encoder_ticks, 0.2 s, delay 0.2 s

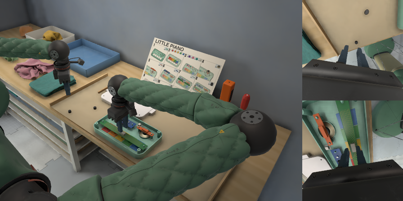R joints 104 30 -99 127 98 -81 2, 546 21 77, 1 0 -100, -100 -6 -1, 22. L joints 120 78 -110 137 -79 92 27, 509 363 124, 0 0 -100, -52 -86 0, 27. Torso joints 459. Camera 33 -596 802, 60 54 -59, 67 -74 1
3235,2384,917,3488,3162,1129,2070,22,3414,2933,798,3603,1145,3094,2354,27,459

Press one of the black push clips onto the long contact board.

3257,2472,923,3477,3190,1100,1971,22,3373,2941,771,3642,1088,3053,2433,27,460
